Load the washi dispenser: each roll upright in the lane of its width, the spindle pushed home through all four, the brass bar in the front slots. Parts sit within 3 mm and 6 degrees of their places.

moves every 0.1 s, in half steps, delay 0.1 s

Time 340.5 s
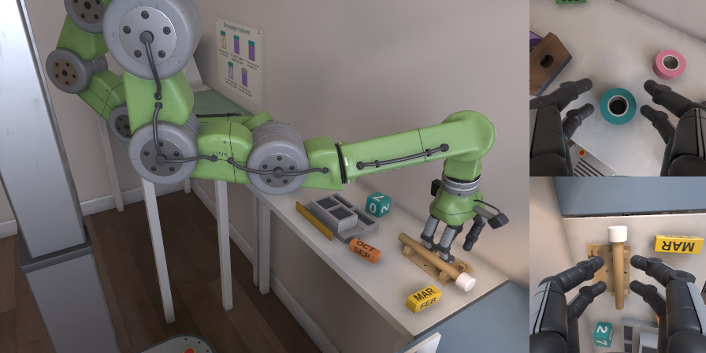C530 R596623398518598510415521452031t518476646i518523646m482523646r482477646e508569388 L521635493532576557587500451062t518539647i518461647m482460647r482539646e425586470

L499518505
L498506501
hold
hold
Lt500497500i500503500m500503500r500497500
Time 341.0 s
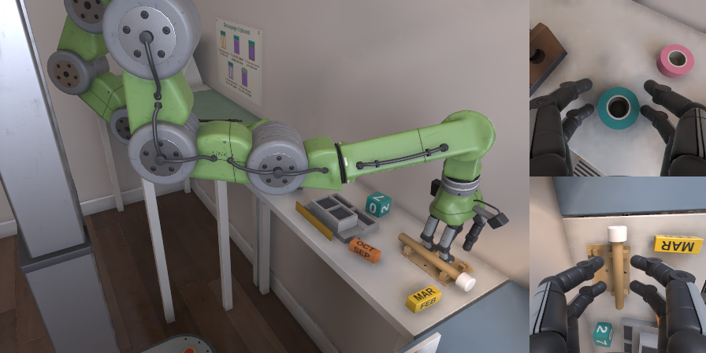C530 R596623398518598510415521452031t518476646i518523646m482523646r482477646e508569388 L521638493532576557587500451062t518539647i518461647m482460647r482539646e425587470

Lt500495500i500505500m500505500r500495500
Lt500495500i500505500m500505500
Lt500495500i500505500m500505500r500495500
Lt500496500i500505500m500505500r500495500
Lt500496499i500505499m500505499r500495499
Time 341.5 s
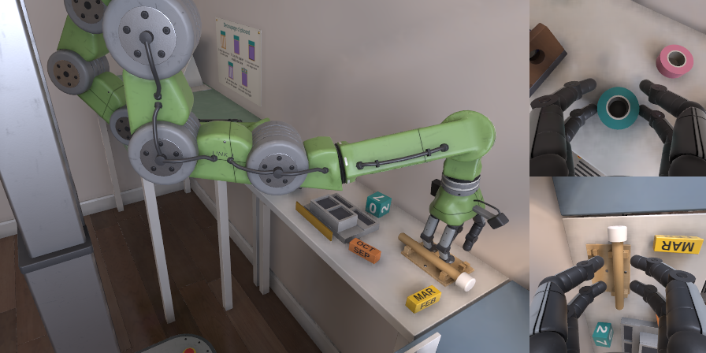C530 R596623398518598510415521452031t518476646i518523646m482523646r482477646e508569388 L521638493532576557587500451051t518533647i518467647m482466647r482534647e425587470

Lt500493498i500510498m500510498r500490498
Lt500491498i500513497m500514497r500486497
Lt500501501i500498501m500502501r500498501
L498490501m500502500
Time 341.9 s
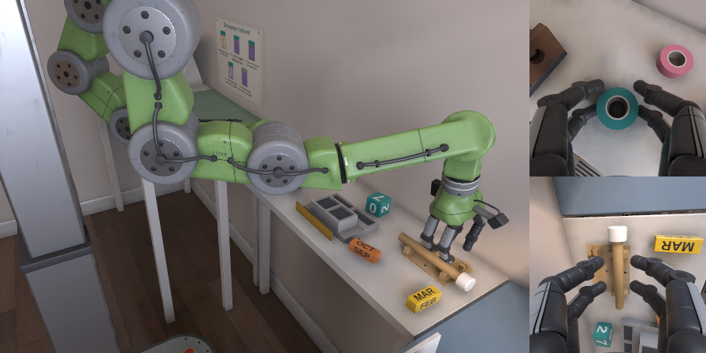C530 R596623398518598510415521452031t518476646i518523646m482523646r482477646e508569388 L521638493532576557587500451031t518525645i518478645m482468646r482531646e425587470

L497478502m500502500
L495462503497498499500
L491450508496496500500m500503500r500497499
L486440520486492499500r500496499
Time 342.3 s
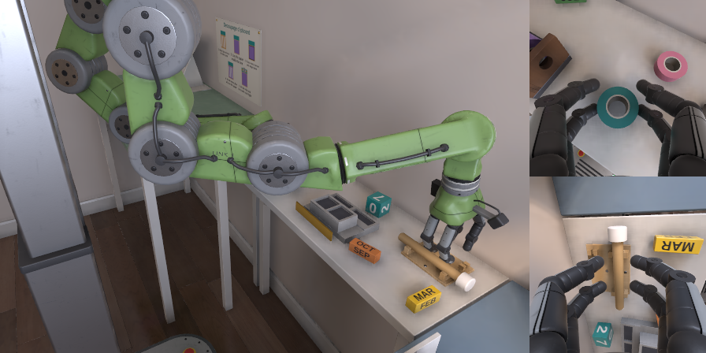C530 R596623398518598510415521452031t518476646i518523646m482523646r482477646e508569388 L521631494532577556588499452044t518530647i518470647m482468647r482533647e424585471

L481444530479488501500m500504499
L487464524486490499500r500496499
Lm500505499
Lr500495499
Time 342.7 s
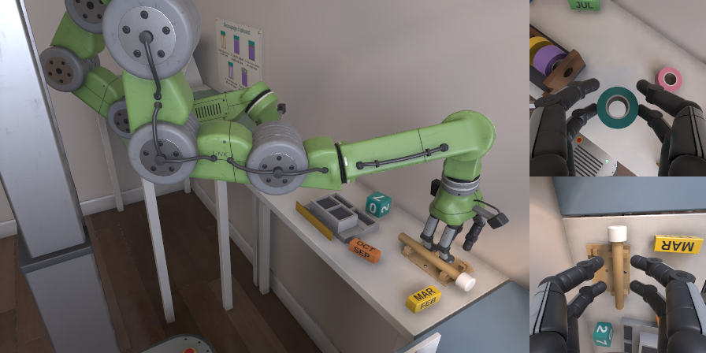C530 R596623398518598510415521452031t518476646i518523646m482523646r482477646e508569388 L518624498529582550590494457044t518530647i518470647m482468647r482532647e424583471

L497498499500500500500m500505499
L497498499
Lr500494499
L495498503498498501500m500506499
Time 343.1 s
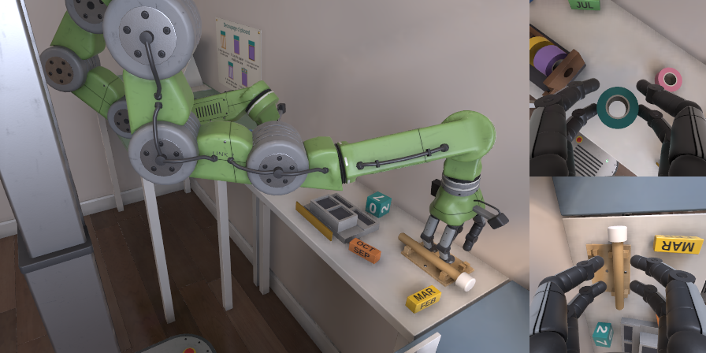C530 R596623398518598510415521452031t518476646i518523646m482523646r482477646e508569388 L518624498529582550590494457044t518530647i518470647m482468647r482532647e424582471

L487492517487492501500
L480486533472484500500
L476482542467480499500r500493499
L475482543467480499500m500507499
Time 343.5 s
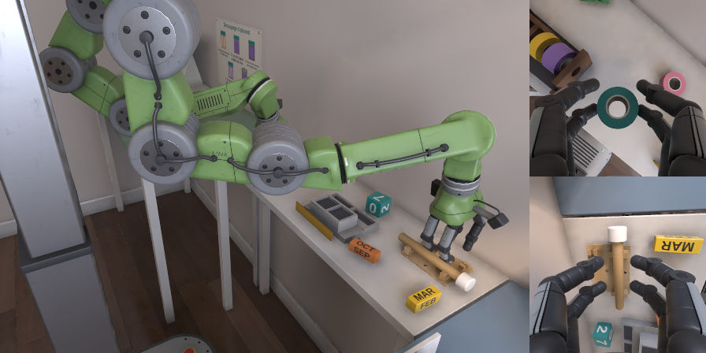C530 R596623398518598510415521452031t518476646i518523646m482523646r482477646e508569388 L516622502525588541593489466044t518530647i518470647m482468647r482532647e424581472

L474486541465480500500r500493498
L474486541465480500500r500493498
L474486541467480499500
L472490542468480501500m500508499r500493499
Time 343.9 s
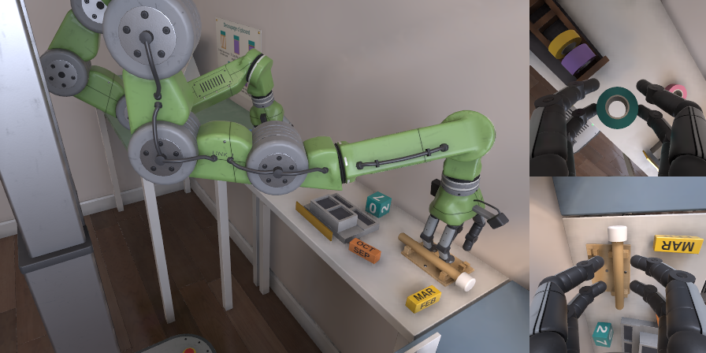C530 R596623398518598510415521452031t518476646i518523646m482523646r482477646e508569388 L511619510521596521597482483044t518530647i518470647m482468647r482531646e426579474

L475490543466480502500m500508498
L475492543465480500500r500492499
L474494541467480499500m500509498
L472496542468480501500
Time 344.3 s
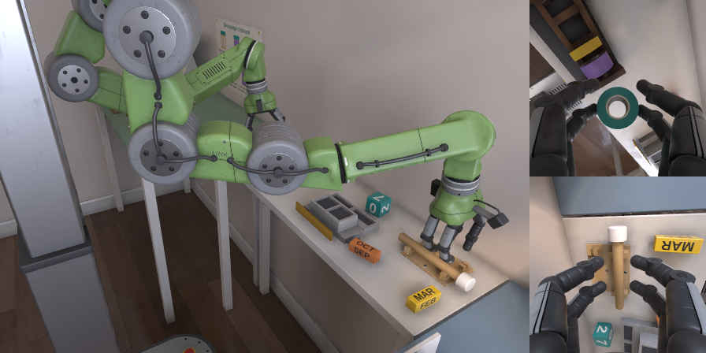C530 R596623398518598510415521452031t518476646i518523646m482523646r482477646e508569388 L505618519520598499598480502044t518530647i518470647m482469646r482532647e429577479

L472496542466480502500
L474496541465480500500
L474498541467480499500r500491499
L474500541468480501500
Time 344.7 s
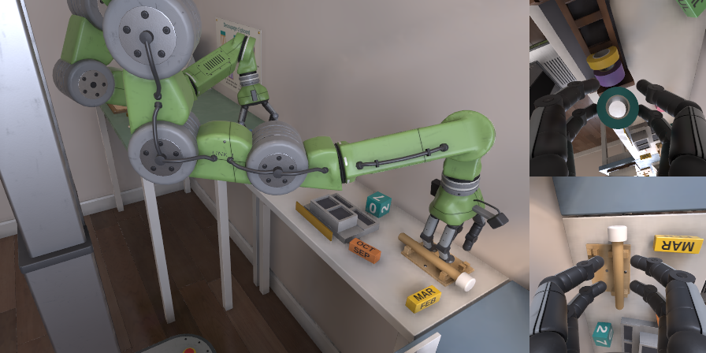C530 R596623398518598510415521452031t518476646i518523646m482523646r482477646e508569388 L500617527521595477596483521044t518530647i518470647m482469646r482532647e433574487

L474502541468480501500m500509498r500490498
L471504541468480501500
L471504541467480499500
L472508540467480499500m500510499r500490498
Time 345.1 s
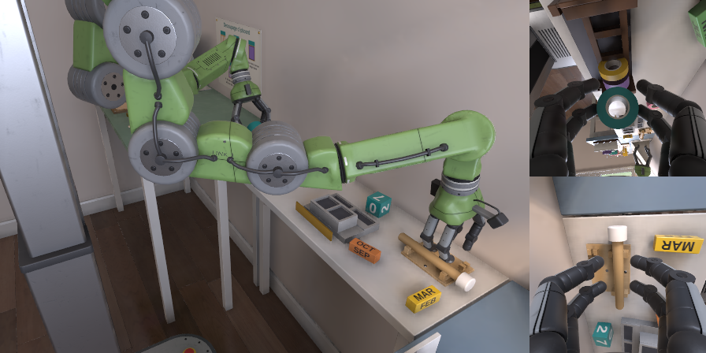C530 R596623398518598510415521452031t518476646i518523646m482523646r482477646e508569388 L494618536527586456591492540044t518530647i518470647m482468646r482531647e435571499

L477524535470482501500
L480536528477486500500
L486526515488492500500r500489498
L493508504497496499500m500511498
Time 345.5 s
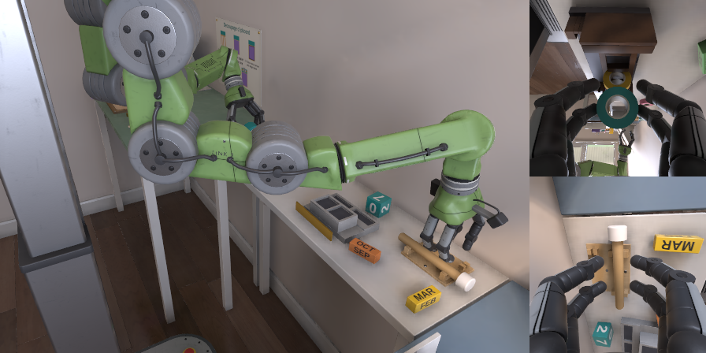C530 R596623398518598510415521452031t518476646i518523646m482523646r482477646e508569388 L491623542532577445587500550044t518530647i518470647m482468647r482531647e435571508

hold
hold
Lm500511497r500489497
hold
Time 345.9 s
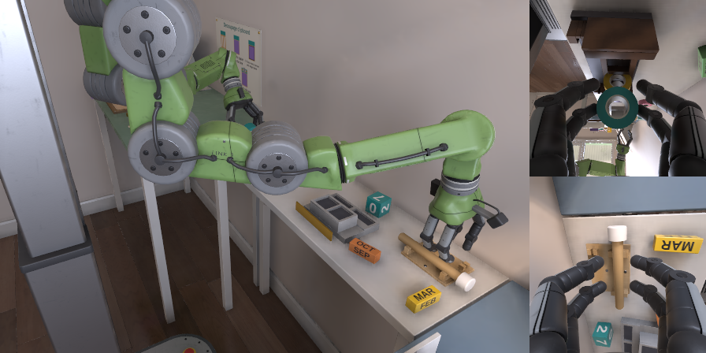C530 R596623398518598510415521452031t518476646i518523646m482523646r482477646e507569388 L491623542532577445586500550044t518530647i518470647m482468647r482531647e435572508

L500502500
Lm500512497
hold
Lr500488498
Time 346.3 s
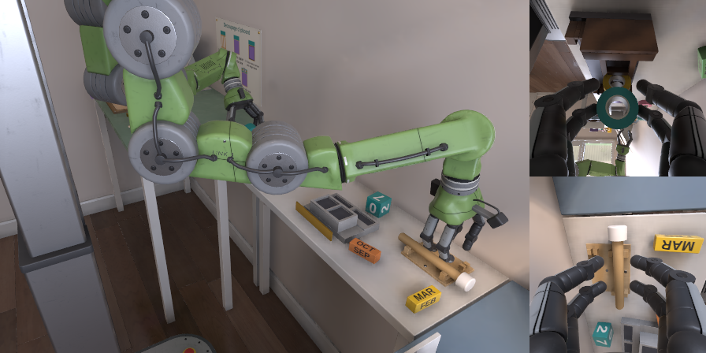C530 R596623398518598510415521452031t518476646i518523646m482523646r482477646e508569388 L491624542532577445586500550044t518530647i518470647m482469647r482531646e435572508

hold
hold
L499516498498500501500
L497534499
L496538498
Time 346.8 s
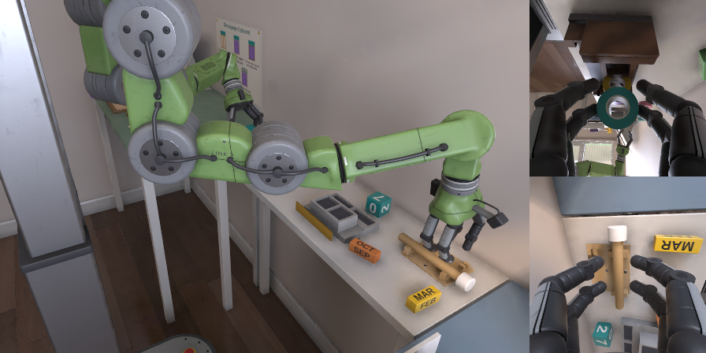C530 R596623398518598510415521452031t518476646i518523646m482523646r482477646e508569388 L491626542532577444587501550044t518530647i518470647m482469646r482532647e436572508

L497532499m500512498r500487498
L497528499
L499524498
L500514496m500513497r500487497
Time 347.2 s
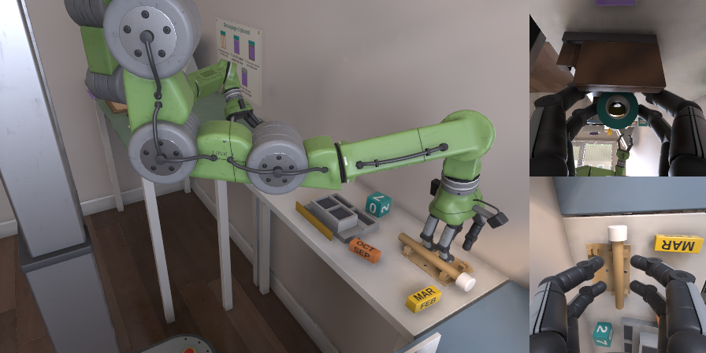C530 R596623398518598510415521452031t518476646i518523646m482523646r482477646e508569388 L491634542532577444587501550044t518530647i518470647m482469647r482531647e436576509

L502504492
L500502493r500487497
L500504496503500501500
L499504498513500506500m500514497
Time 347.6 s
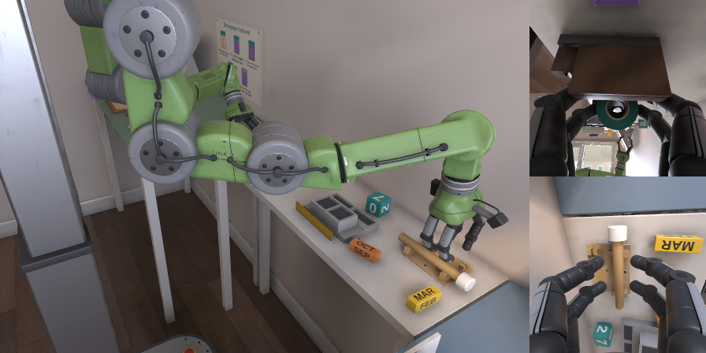C530 R596623398518598510415521452031t518476646i518523646m482523646r482477646e508569388 L491635541532577445586501550044t518530647i518470647m482469647r482531647e436577508

L497502499524500513500r500486497
L496502500532500518500t500501500
L497500502533500520500
L498500501533502520500
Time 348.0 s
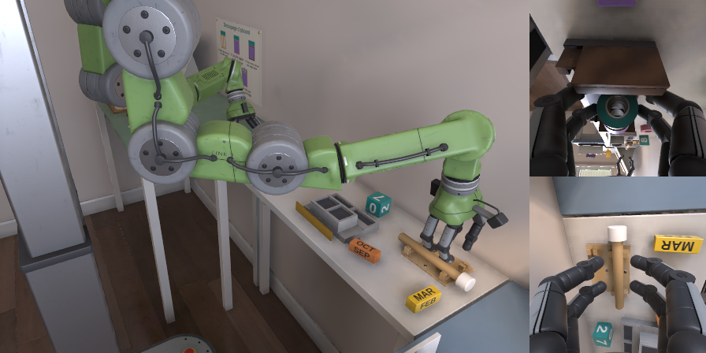C530 R596623398518598510415521452031t518476646i518523646m482523646r482477646e508569388 L491635542524588459586500550045t518530647i518469647m482469647r482531647e435578502

L498502501532502518500
L498500501521500511500m500515497r500486496
hold
L497500499
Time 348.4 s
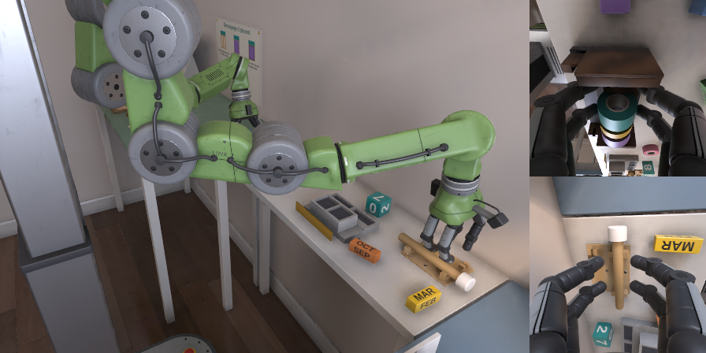C530 R596623398518598510415521452031t518476646i518523646m482523646r482477646e508569388 L491636542514596476587500550046t518531647i518469647m482469647r482531647e435579496

hold
hold
Lm500515497
Lr500486497
hold
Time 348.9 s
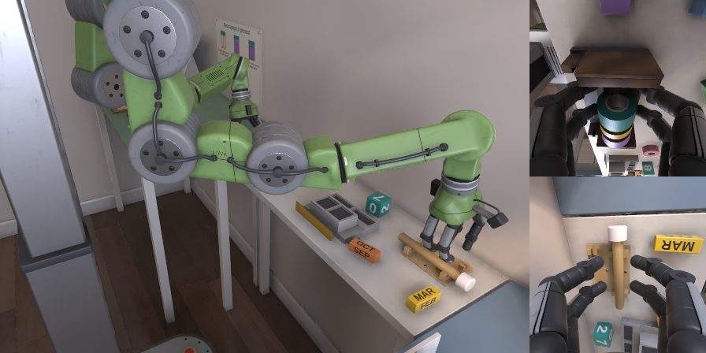C530 R596623398518598510415521452031t518476646i518523646m482523646r482477646e508569388 L491636542514596476587500550046t518531647i518469647m482469647r482531646e435579496

hold
L497500499t500503500i500497500m500511497r500490498
Lt500509500i500491500m500505498r500496499
Lm500503499r500498499
Lm500502499r500499499
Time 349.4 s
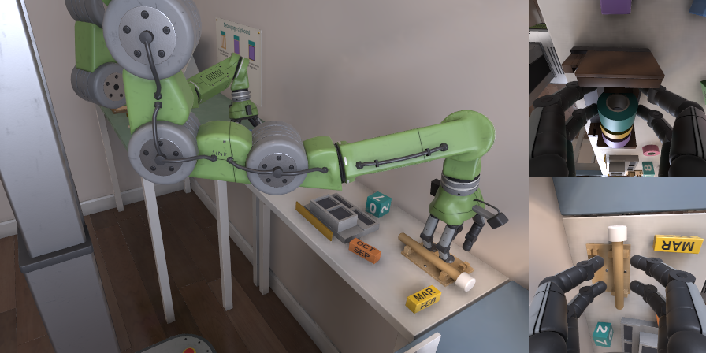C530 R596623398518598510415521452031t518476646i518523646m482523646r482477646e508569388 L490636542514596476587500550056t518536647i518465647m482469646r482532646e435579496

Lm500501499r500499499
Lm500499500r500500499
Lm500498500r500501500
Lm500497500r500502500
